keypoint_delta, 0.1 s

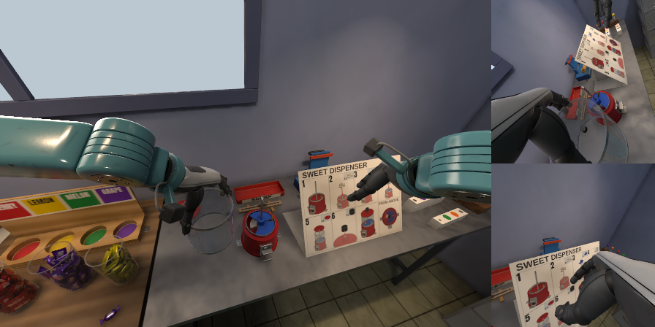R 271 286 292, -29 91 29, 72 0 70, 29, tips 16 17 124, 15 78 126, 7 44 74. L -83 306 253, -1 100 0, -57 0 -82, 96, tips 16 18 120, 22 -109 123, 4 -105 125. Base. Camera 598, 0 58 82, 100 0 0

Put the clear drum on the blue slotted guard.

R500500500497499497503499503t500500500m500500500 L524461505509501496493500506t499482504i498524506m501511501 B500500500
